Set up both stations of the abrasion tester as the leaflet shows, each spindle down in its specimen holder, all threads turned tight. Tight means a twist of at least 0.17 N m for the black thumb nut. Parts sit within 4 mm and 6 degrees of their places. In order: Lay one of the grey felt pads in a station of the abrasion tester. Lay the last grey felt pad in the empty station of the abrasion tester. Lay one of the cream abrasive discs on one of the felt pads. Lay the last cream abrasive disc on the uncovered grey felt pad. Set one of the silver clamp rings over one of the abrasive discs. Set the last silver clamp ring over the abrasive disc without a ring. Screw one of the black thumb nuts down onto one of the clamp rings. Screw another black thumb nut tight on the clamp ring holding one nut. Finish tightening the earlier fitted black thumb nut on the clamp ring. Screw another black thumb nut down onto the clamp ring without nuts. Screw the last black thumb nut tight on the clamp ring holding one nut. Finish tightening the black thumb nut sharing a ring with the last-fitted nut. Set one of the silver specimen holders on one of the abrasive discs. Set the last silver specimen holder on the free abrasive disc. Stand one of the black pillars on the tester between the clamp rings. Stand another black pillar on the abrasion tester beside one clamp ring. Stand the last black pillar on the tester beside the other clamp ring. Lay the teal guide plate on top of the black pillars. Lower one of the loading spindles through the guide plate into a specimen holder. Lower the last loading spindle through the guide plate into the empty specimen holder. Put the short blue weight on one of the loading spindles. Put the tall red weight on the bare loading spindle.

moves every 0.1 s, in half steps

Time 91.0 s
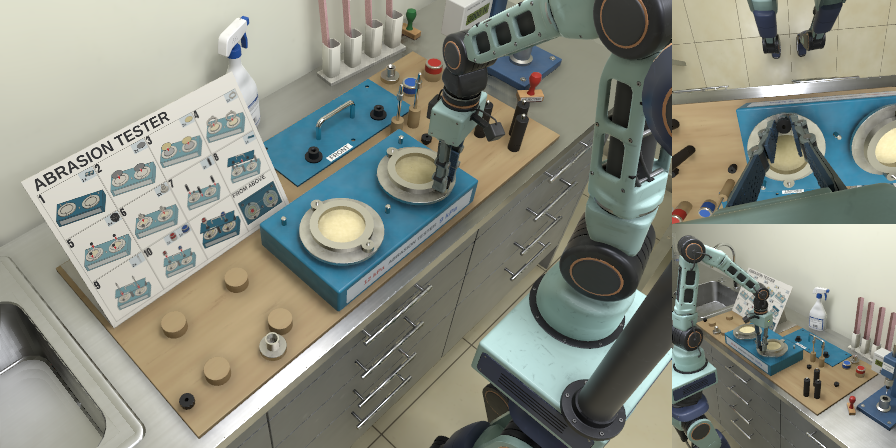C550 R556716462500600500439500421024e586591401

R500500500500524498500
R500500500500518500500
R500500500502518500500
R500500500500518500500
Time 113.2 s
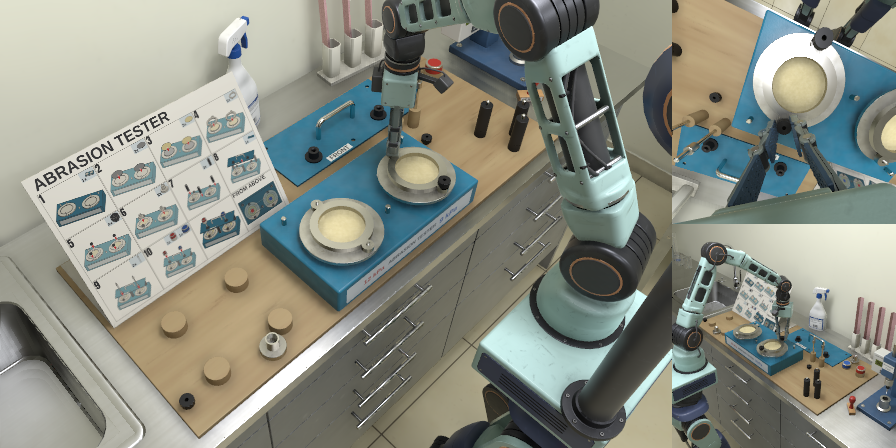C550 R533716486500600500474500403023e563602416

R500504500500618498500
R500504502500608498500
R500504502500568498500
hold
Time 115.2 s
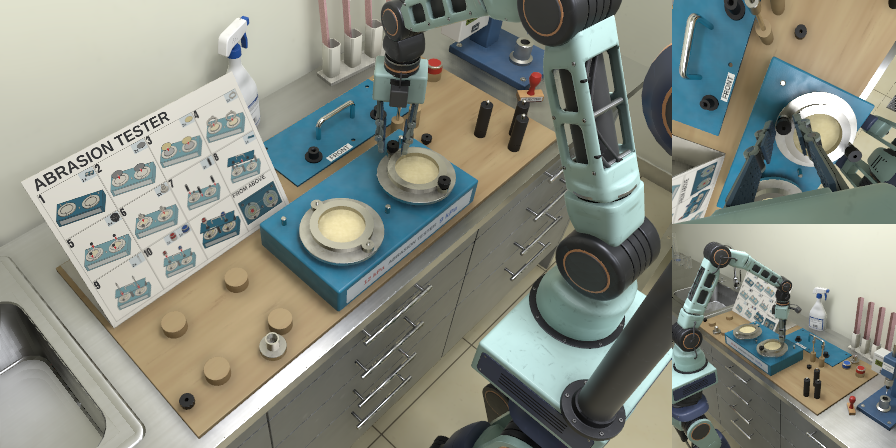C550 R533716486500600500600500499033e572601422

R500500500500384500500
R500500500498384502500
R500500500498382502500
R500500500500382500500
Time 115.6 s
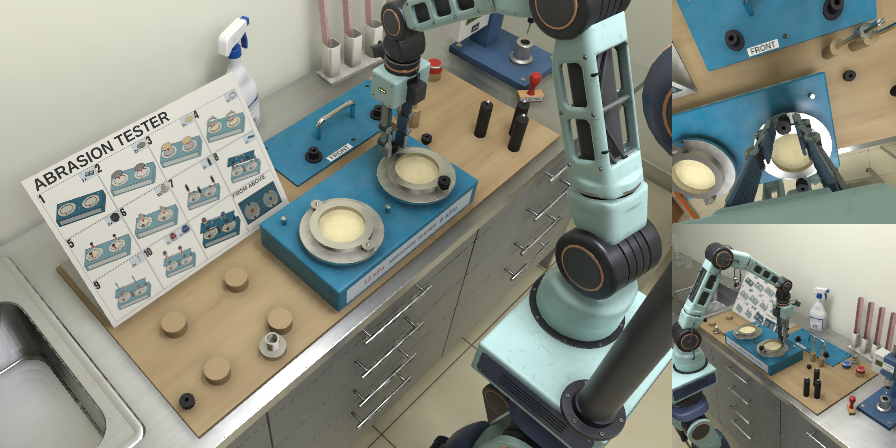C550 R533716486500600500565500576033e576601425

R500500500500382500500
R500500500500384500500
R500500500498382502500
R500500500498384502500
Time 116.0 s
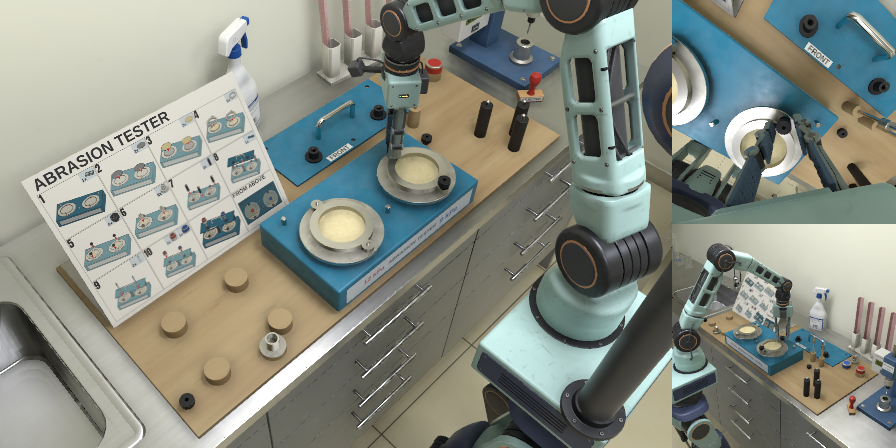C550 R533716486500600500482500598033e580601427

R500500500500384500500
R500500500500382500500
R500500500500384502500
R500500500500384502500
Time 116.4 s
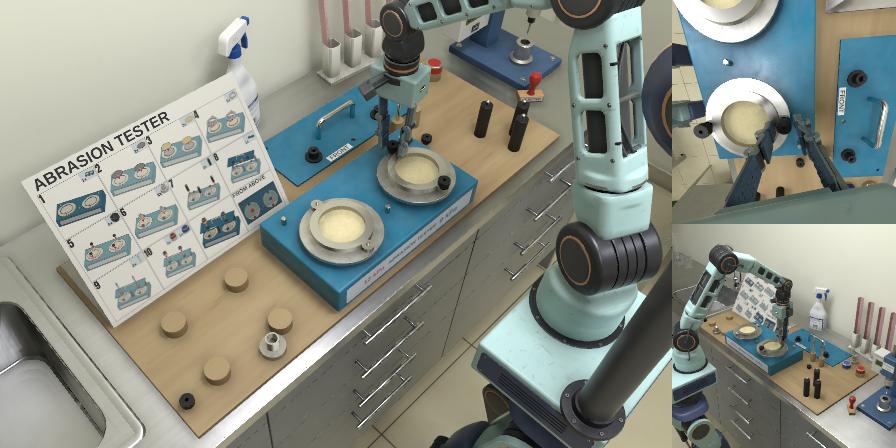C550 R533716486500600500413500549033e584602430

R500500500500382502500
R500500500500384500500
R500500500500390500500
R500500500500432500500
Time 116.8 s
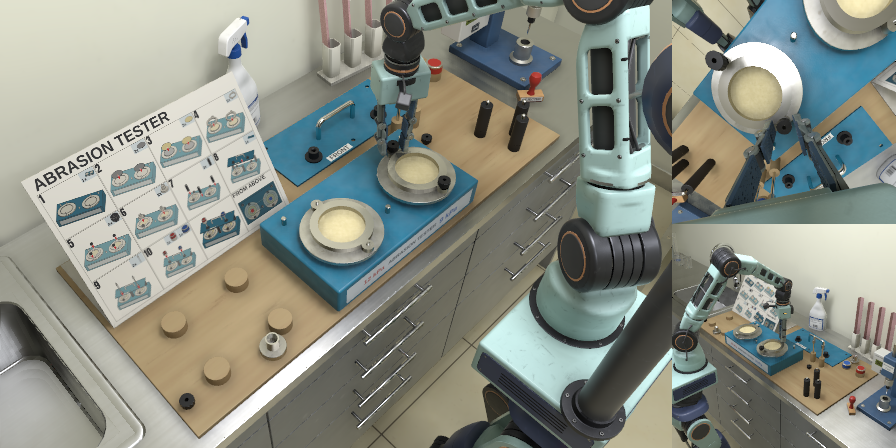C550 R533716486500600500406500466033e589603434

R500500500498476500500
hold
hold
R500500500500500502485
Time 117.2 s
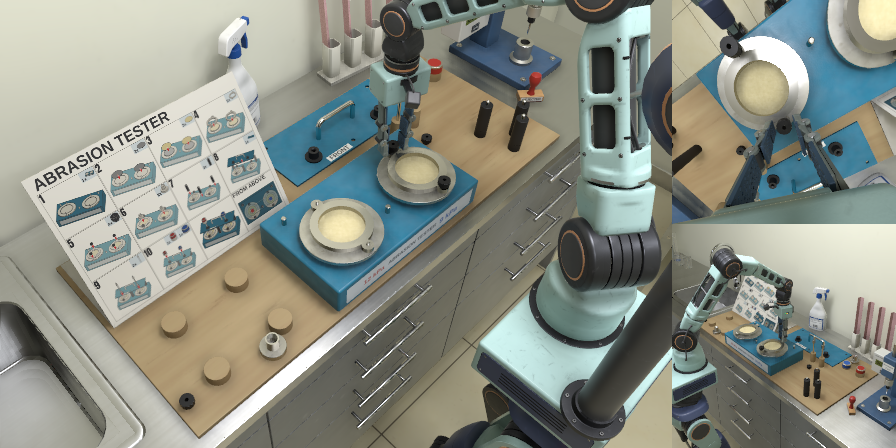C550 R533716486500600499410500456033e589603435

hold
hold
hold
hold
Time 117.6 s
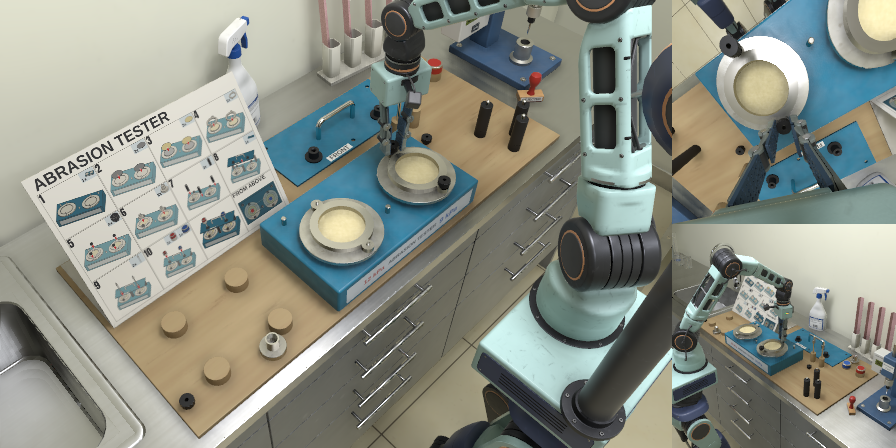C550 R533716486500600500411499455022e590603435

hold
R500500500500508498495
R500500500500550498500
R500502500502594498500
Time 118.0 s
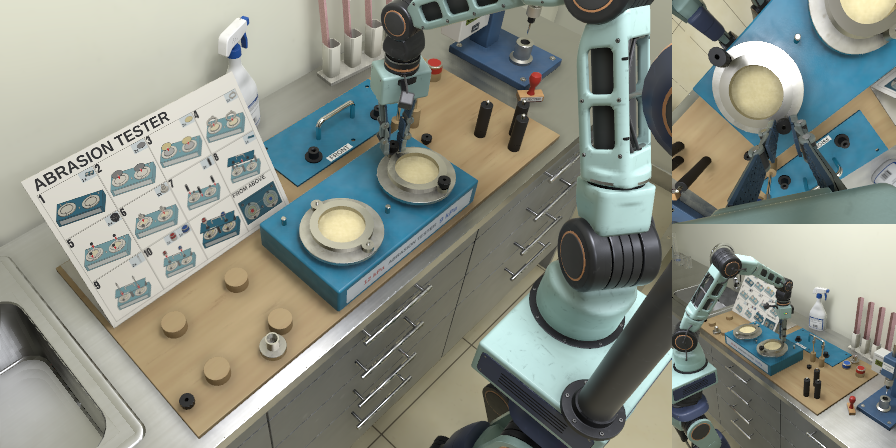C550 R533716486500600499402499480022e589603434

R500502500502612498500
R500502500500616498500
R500502500500618498500
R500502500500616498500
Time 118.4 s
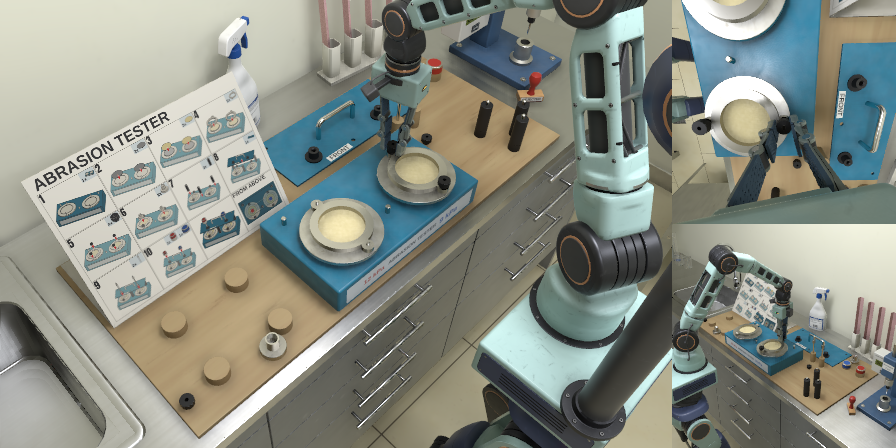C550 R533716486499600500422499562022e584602430

R500502500500616498500
R500502500500616498500
R500502500500618498500
R500502500498618498500
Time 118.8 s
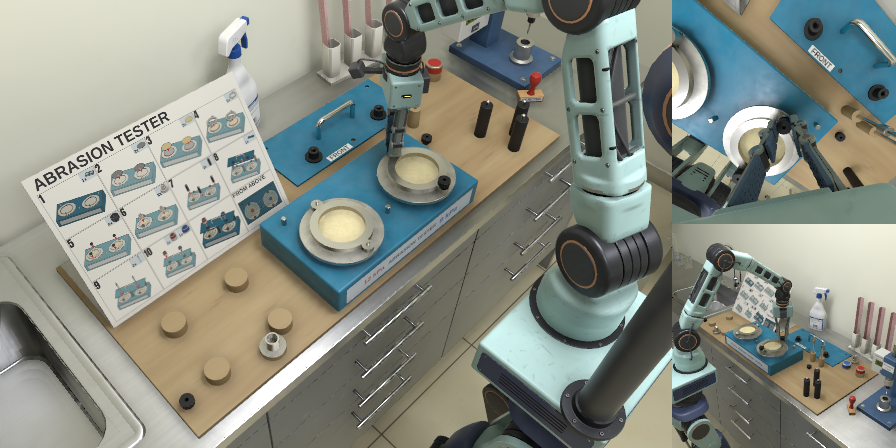C550 R533716486499600501498499600022e580601427

R500502500498618498500
R500502500498616498500
R500502500500616498500
R500502500500618498500
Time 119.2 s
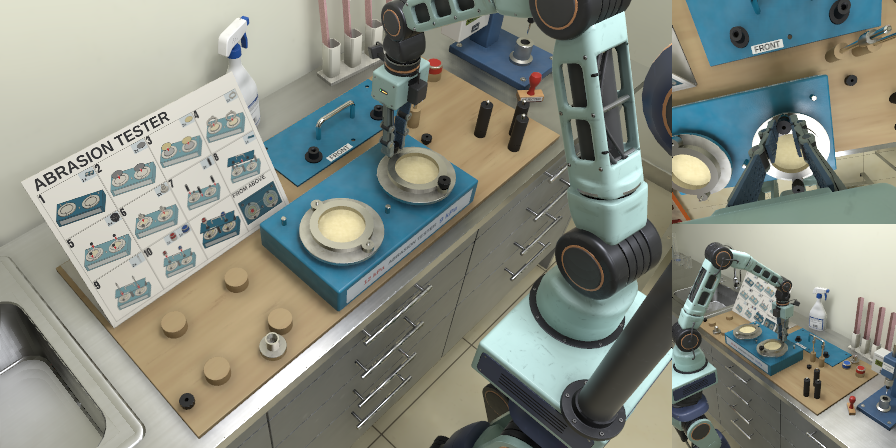C550 R533716486500600500576500565022e576601424

R500502500500618498500
R500502500500618498500
R500502500500618498500
R500502500500618498500
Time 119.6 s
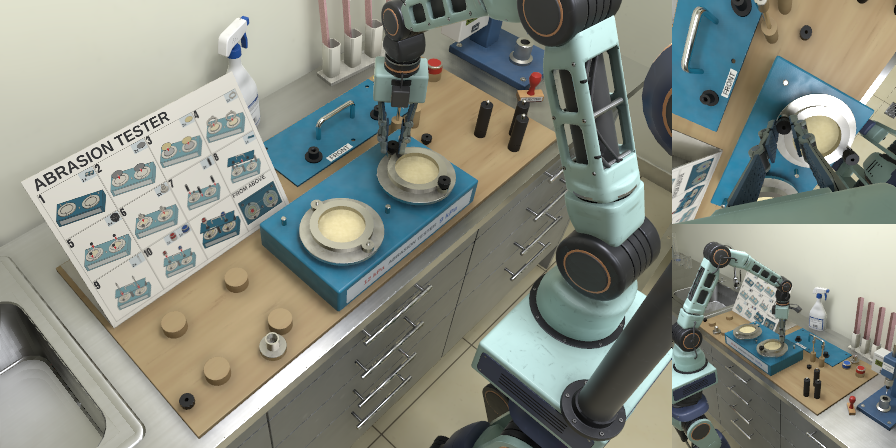C550 R533716486499600500598501482022e572601421

R500502500500618498500e484502493
R500502500500616498500
R502502500500618498500
R502502500500618498500
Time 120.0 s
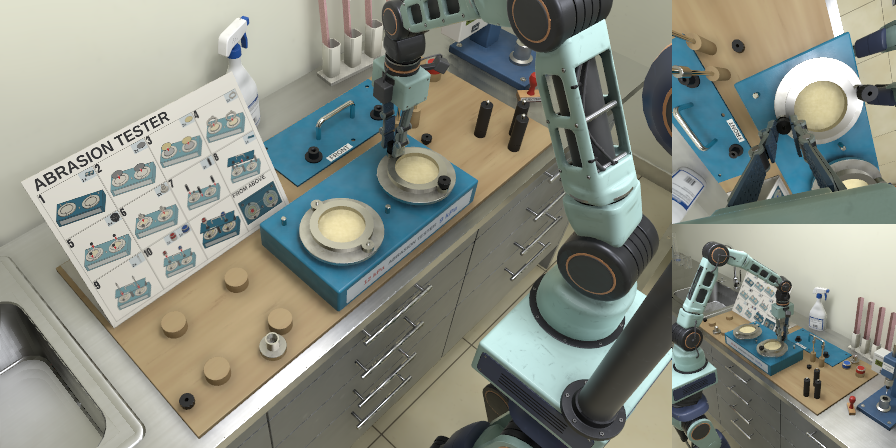C550 R533716486499600500549501413022e568601419

R502502500500618498500
R502502500498618498500
R502502500498618498500
R502502500500618498500
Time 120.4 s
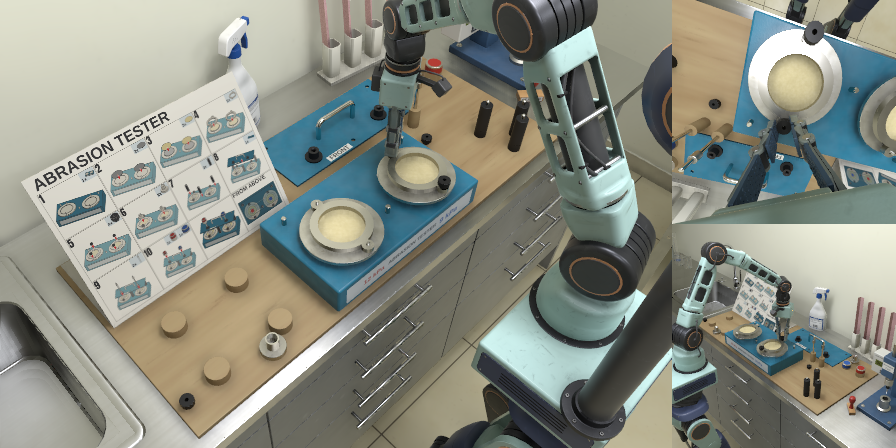C550 R533716486499600500464500407022e563602416

R502502500500618498500
R502502500500610498500
R502502500500568498500
R500502500500524498500
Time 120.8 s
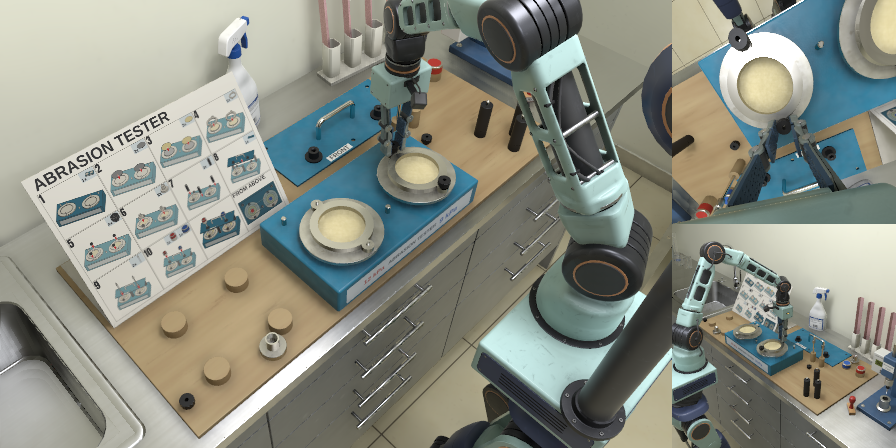C550 R533716486499600500416499446022e559603413

hold
hold
R502502500498450498511
R502502500498402498500
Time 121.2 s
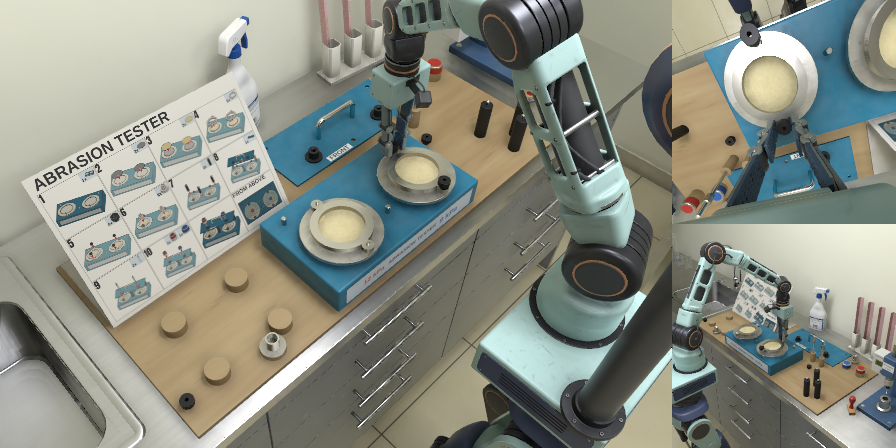C550 R533717486500600500431500428029e559603414

R500500502500382500500
R498498500500380502500
R500500500500382502500
R500500500500384502500
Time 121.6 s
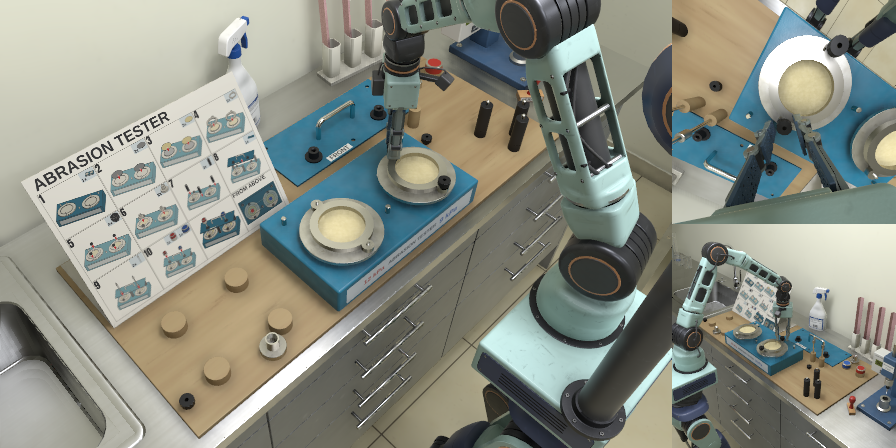C550 R533717486500600500512500401033e564602417

R500500500500382500500
R500500500500382500500
R500500500498382500500
R500500500498384500500
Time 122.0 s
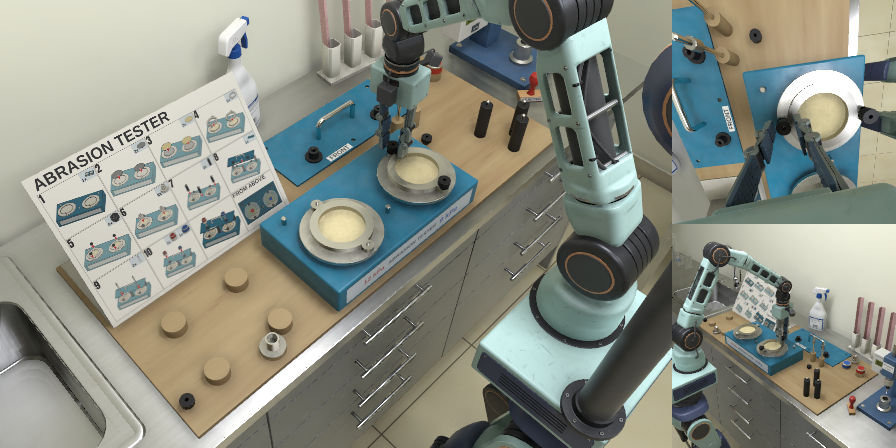C550 R533717486501600500584500446033e569601420

R500500500498382502500
R500500500500382502500
R500500500500382502500
R500500500500382500500
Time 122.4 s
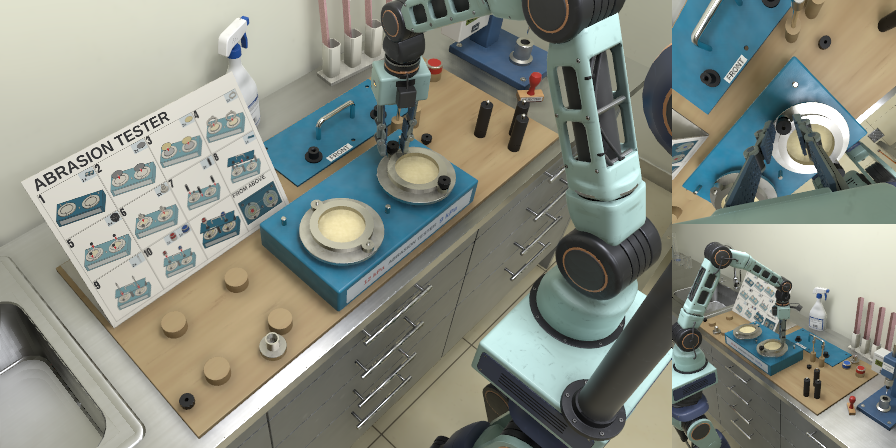C550 R533717486500600500595500531033e573601423

R500500500498382500500
R500500500498382500500
R500500500500382502500
R500500500500382502500
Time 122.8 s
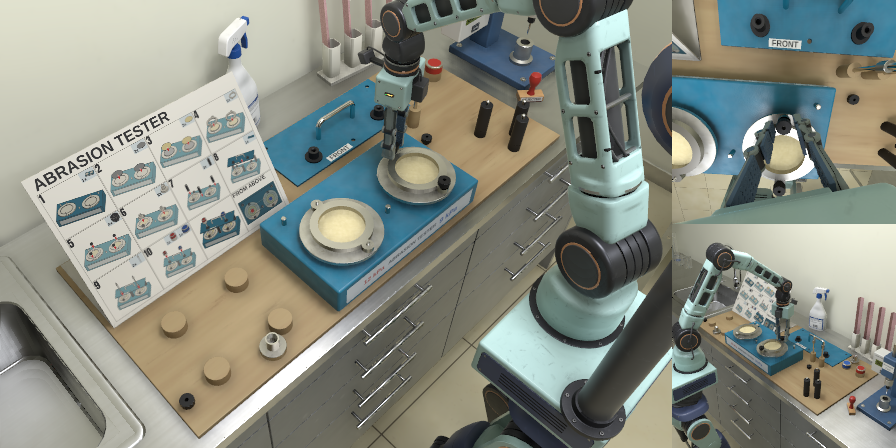C550 R533717486500600500536500593033e577601425

R500500500500384500500
R498500500500382500500
R500500500498382500500
R502500500498384500500
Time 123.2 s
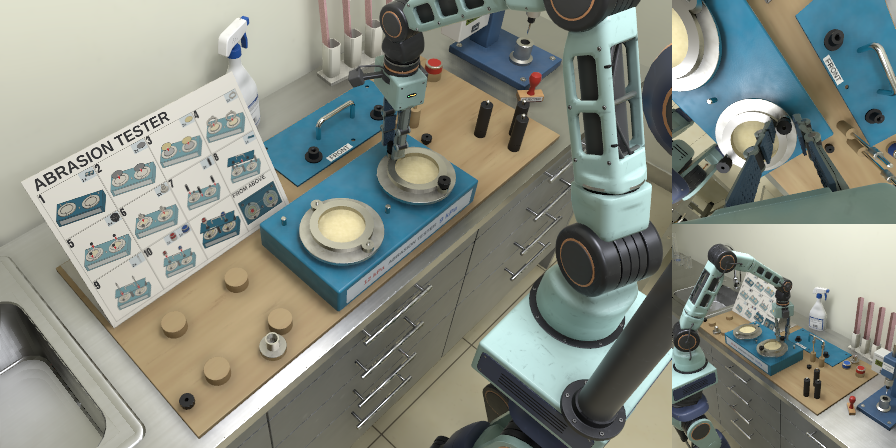C550 R533717486501600500451500587033e581601428

R500500500500382502500
R500500500500382502500
R500500500500384502500
R500500500500384500500
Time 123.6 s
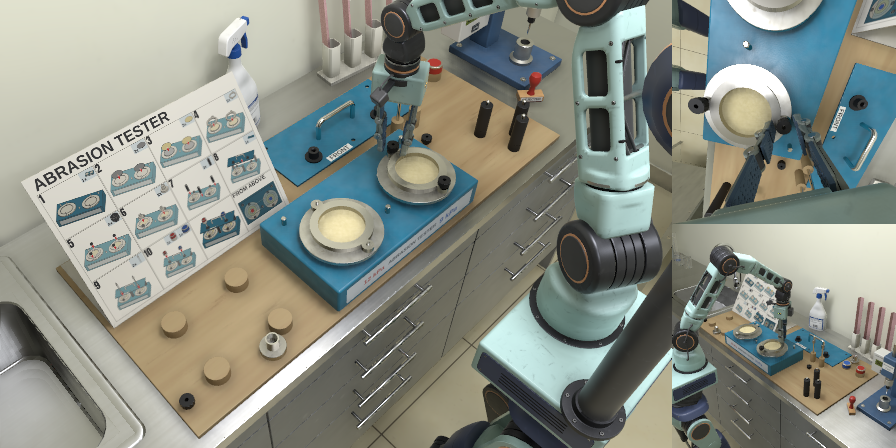C550 R533717486500600500402500518033e586602432

R500500500500382500500
R500500500498390500500
R500500502498432502500
R500500500500476502500
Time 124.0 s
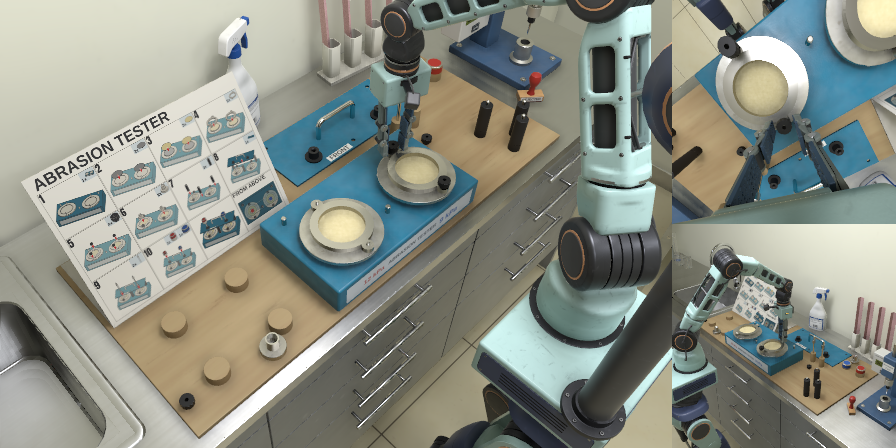C550 R533717486500600500410499456033e590603435

hold
hold
R500502500500500500485
hold
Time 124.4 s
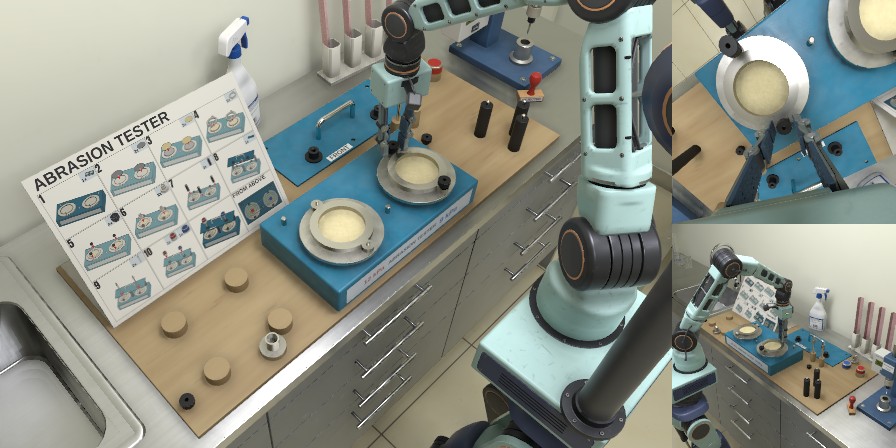C550 R533717486500600500411500455029e590603435

R500500500
hold
hold
hold
R500500500500510500494
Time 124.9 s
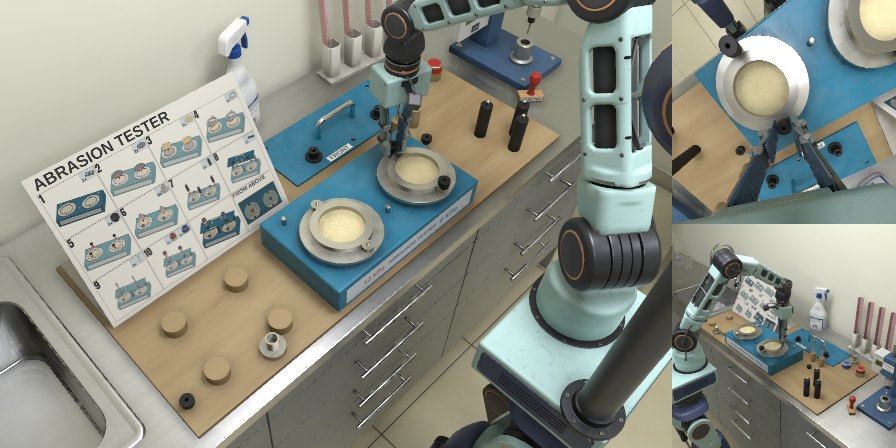C550 R533717486500600500411500455023e590603435

R500500500500550498500
R500500500500592498500
R500500500500614498500
R500500500500618498500
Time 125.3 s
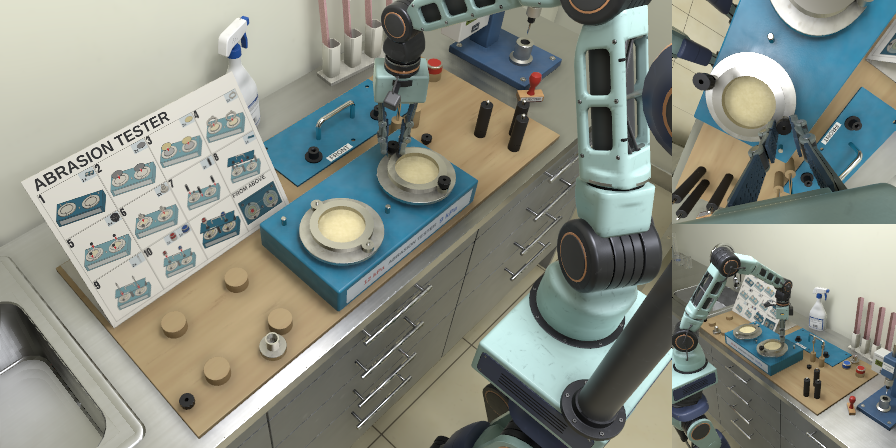C550 R533717486499600500401499511023e587602432

R500500500500618498500
R500500500500616498500
R500500500500616498500
R500500500500618498500
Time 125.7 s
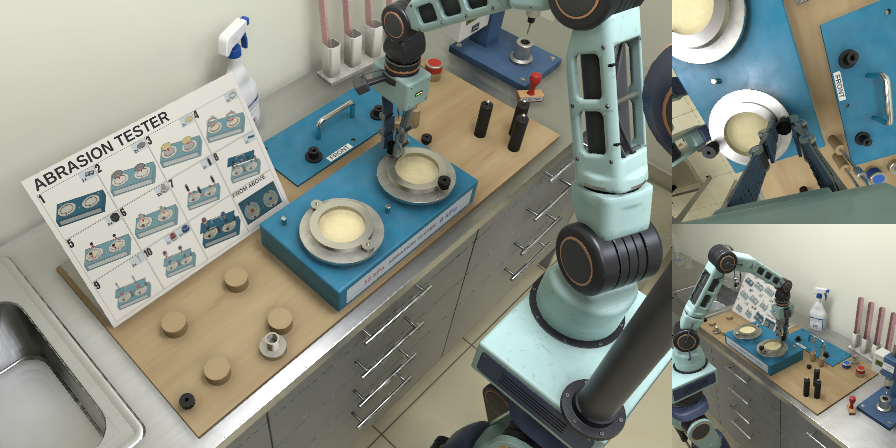C550 R533717486499600500446499584023e582601429

R500500500500618498500
R500500500500618498500
R502500500500618498500
R502500500500616498500
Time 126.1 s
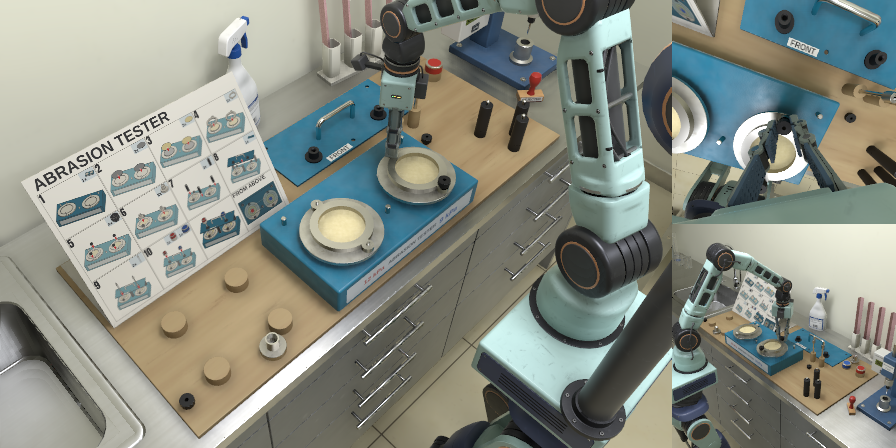C550 R533717486500600500531500595023e578601426

R502500500500618498500
R502500500500618498500
R500500500500618498500
R500500500500618498500
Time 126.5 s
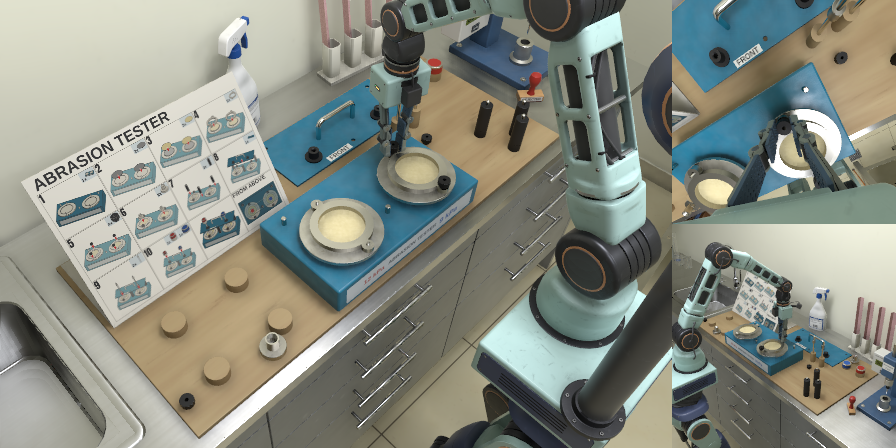C550 R533717486500600500593500537023e574601423

R500500500502618498500
R500500500502616498500
R500500500500616498500
R500500500500616498500
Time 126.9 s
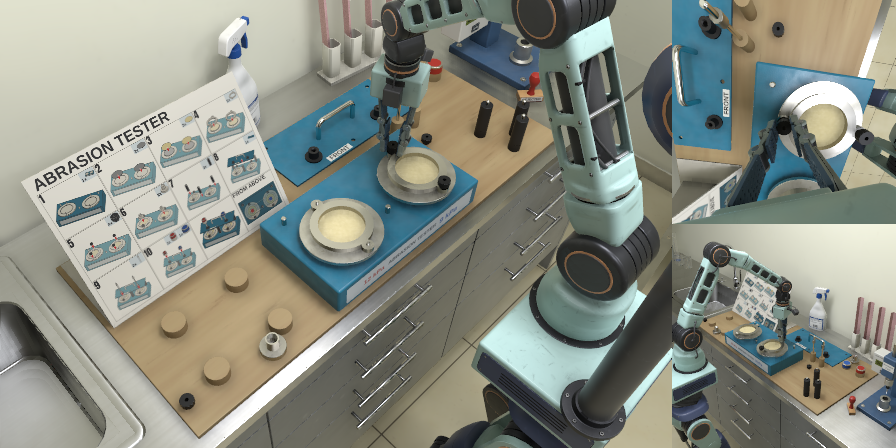C550 R533717486500600500587500451023e569601420

R500500500500618498500
R500500500500618498500
R500500500500618498500e484504491
R500500500500618498500
